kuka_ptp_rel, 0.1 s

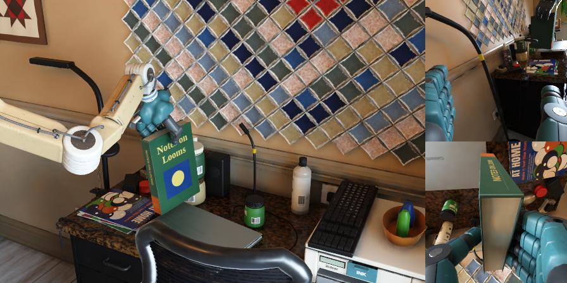R joints 26 62 93 59 -89 -67, 595 -517 1120, 45 -1 -89, 20 98 9, 37, tips 0 -36 180, 43 27 183, 14 27 183, -14 27 183, -43 27 183. L joints 18 40 52 129 -77 -25, 587 352 995, 51 -85 -7, -85 -49 -21, 156, tips 0 97 180, 43 -93 183, 14 -93 183, -14 -93 183, -43 -93 183. Torso joints 621. Camera -656 -1390 1716, 81 45 -38, 48 -88 -1

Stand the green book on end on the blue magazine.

R: PTP_REL {A1 0.04, A2 -1.28, A3 0.92, A4 -0.40, A5 -0.41, A6 -1.35}
R: GRIP(22.6)
